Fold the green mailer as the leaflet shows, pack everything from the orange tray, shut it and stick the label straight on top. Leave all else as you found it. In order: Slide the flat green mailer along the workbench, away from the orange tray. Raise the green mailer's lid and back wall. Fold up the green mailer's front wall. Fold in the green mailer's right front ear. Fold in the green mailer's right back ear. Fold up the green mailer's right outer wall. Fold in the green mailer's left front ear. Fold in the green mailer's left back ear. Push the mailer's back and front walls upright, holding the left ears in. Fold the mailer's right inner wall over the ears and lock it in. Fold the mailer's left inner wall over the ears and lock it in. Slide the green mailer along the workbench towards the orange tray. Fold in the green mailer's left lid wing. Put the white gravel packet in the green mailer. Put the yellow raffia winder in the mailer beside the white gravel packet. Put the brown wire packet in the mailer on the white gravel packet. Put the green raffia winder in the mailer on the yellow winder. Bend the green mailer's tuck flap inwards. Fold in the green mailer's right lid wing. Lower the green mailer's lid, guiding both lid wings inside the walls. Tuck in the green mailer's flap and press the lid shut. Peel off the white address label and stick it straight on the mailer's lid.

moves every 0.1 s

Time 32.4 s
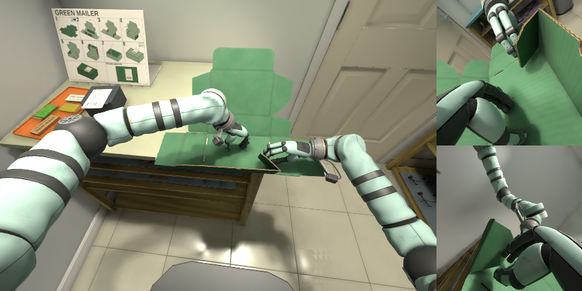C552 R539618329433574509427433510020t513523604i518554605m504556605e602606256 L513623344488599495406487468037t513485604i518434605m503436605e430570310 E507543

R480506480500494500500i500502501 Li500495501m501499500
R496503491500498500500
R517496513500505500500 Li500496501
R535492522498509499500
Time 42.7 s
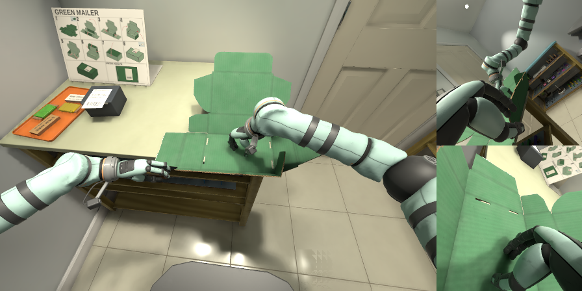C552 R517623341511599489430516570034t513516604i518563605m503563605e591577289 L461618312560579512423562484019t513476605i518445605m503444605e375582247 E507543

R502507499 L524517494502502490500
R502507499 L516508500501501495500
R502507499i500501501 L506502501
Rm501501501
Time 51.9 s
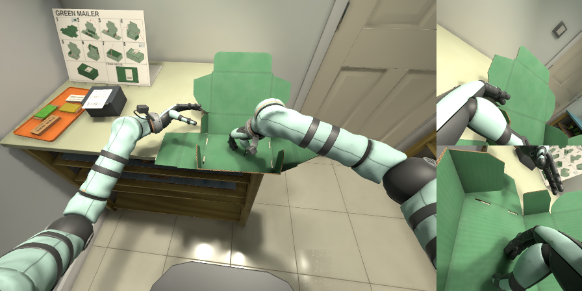C552 R517624341510599490430514570035t513516604i518563605m503563605e590578289 L482600361599509492493483402080t513507604i518414605m503415606e415611273 E507543

L519499499
L518499498
L511499499
hold
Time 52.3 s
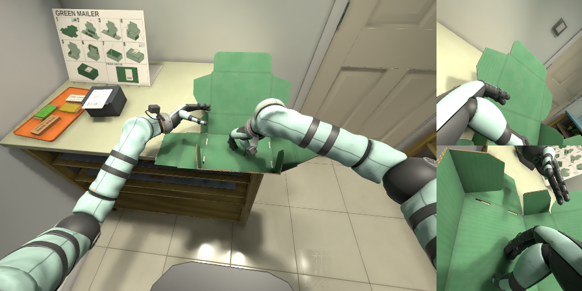C552 R517624341510599490430514570035t513516604i518564605m503563605e590578289 L489600360599509492494483402080t513507604i518414605m503415606e418612274 E507543

Ri500514501
hold
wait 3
Rm501501500 L499501501
hold
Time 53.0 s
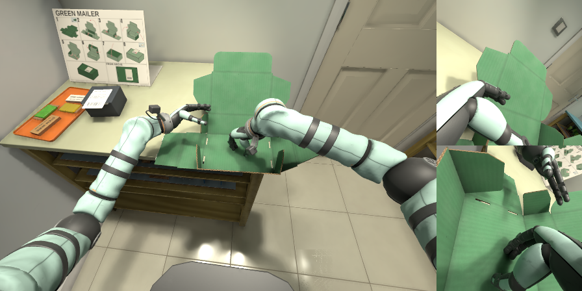C551 R517624341510599490430514570035t513516604i518563605m503563605e590578289 L489600360599509492494483402080t513507604i518414605m503415606e418612274 E507543

hold
hold
Rm499500500 L500504495
L500508489
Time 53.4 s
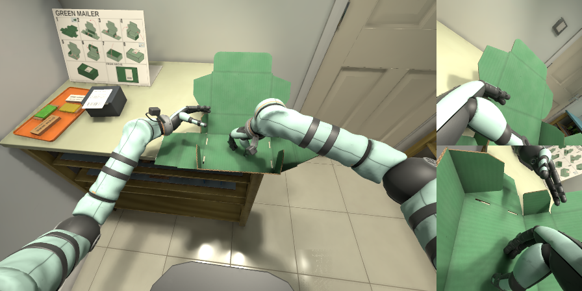C552 R517624341510599490430514570035t513516604i518563605m504564605e590578289 L489602359599509492494483402080t513507604i518414605m503415606e418613273 E507543

Rm499499500 L499505484e499508486
L499500481
L501499480
L504501480
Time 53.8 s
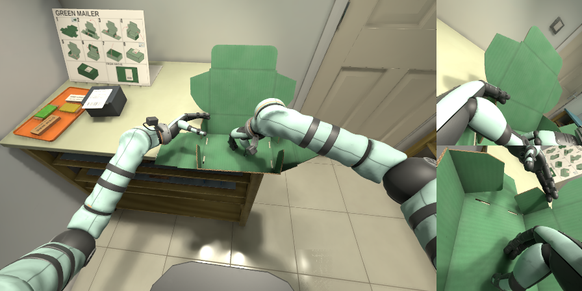C552 R517623341510599490430514570035t513516604i518563605m503563605e590578289 L489602352599509492494483402080t513507604i518414605m505414605e417616266 E507543

L508504481m498501500
L511506483
L513506488
L513505495m497500500
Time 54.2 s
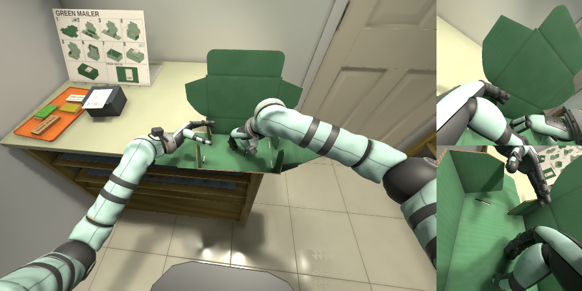C551 R517623342510599490430514570035t513516604i518563605m503563605e590578290 L494604344599509492494484402080t513507604i518414605m505415605e418618261 E507543

L512504502
L511503506
L506507503m497500499
L502511499m496499499
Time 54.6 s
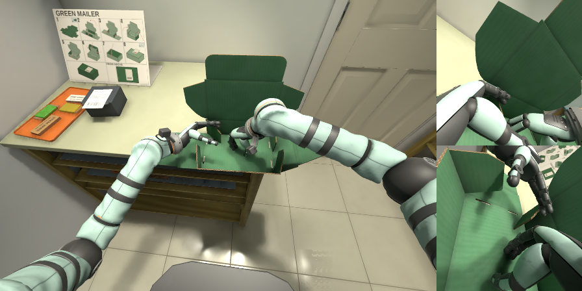C551 R517624342510599490430514570035t513516604i518564605m503563605e590578290 L497606345599509492494484401079t513507604i518414605m506417605e421619262 E507543

L500509499498500500500
Lm495497500
Ri500513500 Lm494497500
L500506502m493497500
Lm492497500
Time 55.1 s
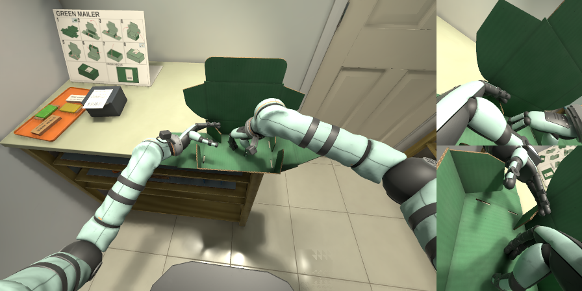C551 R517624342510599490430514570035t513516604i517564605m503563605e590578290 L497607345599509493494485401079t513507604i518414605m508416605e421620262 E507543

R501506500i501512501 Lm491497500
R500497500 Lm490497500
R500487501
R499482501i500504500 L500505501m489497499
